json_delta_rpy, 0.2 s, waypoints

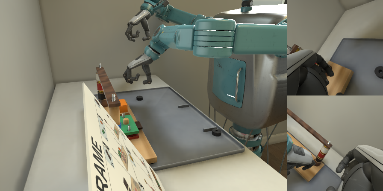R 470 -201 265, -3 19 -98, 99 15 0, 20, tips 17 22 107, 17 72 107, 6 44 74. L 506 -95 107, 0 1 -100, -90 44 0, 25, tips 16 -19 106, 16 -75 108, 6 -44 74. Base. Camera 708 698 384, -26 -89 -37, -96 28 -1

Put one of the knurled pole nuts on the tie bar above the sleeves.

{"right": {"position": {"x": -0.3, "y": 0.1, "z": 0.0}, "thumb": {"thumb_x": -0.1, "thumb_y": -0.7, "thumb_z": 0.0}, "index": {"index_x": 0.0, "index_y": 0.1, "index_z": 0.0}, "middle": {"middle_x": 0.0, "middle_y": 0.0, "middle_z": -0.7}}, "left": {"position": {"x": -14.4, "y": -41.6, "z": -30.1}, "rotation": {"roll": 0.0, "pitch": 0.0, "yaw": -5.0}, "grip": 0.27, "thumb": {"thumb_x": -0.1, "thumb_y": 0.0, "thumb_z": 0.0}, "index": {"index_x": 0.4, "index_y": -0.7, "index_z": -0.3}, "middle": {"middle_x": 0.0, "middle_y": 0.3, "middle_z": -0.3}}, "base": {"forward": 0.0, "left": 0.2, "turn_left": 0.0}}
